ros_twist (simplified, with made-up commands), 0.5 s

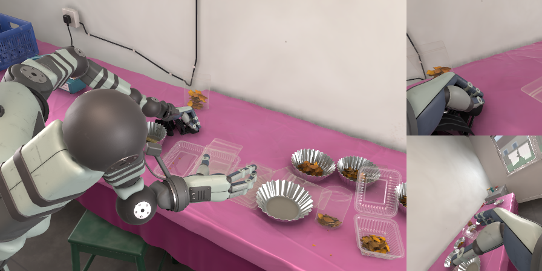R 486 -83 349, 62 78 -13, 79 -62 5, 81, tips 13 -10 103, 18 89 104, 3 90 105, -11 90 102. L 544 516 27, 56 -29 -78, -63 -76 -17, 0, tips 13 -31 105, 19 -41 105, 3 -40 105, -11 -38 102. Camera 308 -646 843, 18 79 -59, 98 -21 1

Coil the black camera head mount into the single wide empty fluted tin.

right_twist: {linear: {x: 0.000, y: 0.000, z: 0.000}, angular: {x: 0.00, y: 0.00, z: 0.00}}
right_gripper: {position: 0.081}
right_thumb: {thumb_x: 0.000, thumb_y: 0.000, thumb_z: 0.000}
right_index: {index_x: 0.000, index_y: 0.000, index_z: 0.000}
right_middle: {middle_x: 0.000, middle_y: 0.000, middle_z: 0.000}
right_ring: {ring_x: 0.000, ring_y: 0.000, ring_z: 0.000}
left_twist: {linear: {x: 0.007, y: 0.000, z: 0.009}, angular: {x: 0.00, y: 0.00, z: 0.00}}
left_gripper: {position: 0.000}
left_thumb: {thumb_x: 0.001, thumb_y: -0.004, thumb_z: -0.004}
left_index: {index_x: -0.002, index_y: 0.003, index_z: -0.003}
left_middle: {middle_x: 0.000, middle_y: 0.000, middle_z: 0.000}
left_ring: {ring_x: 0.000, ring_y: 0.000, ring_z: 0.000}
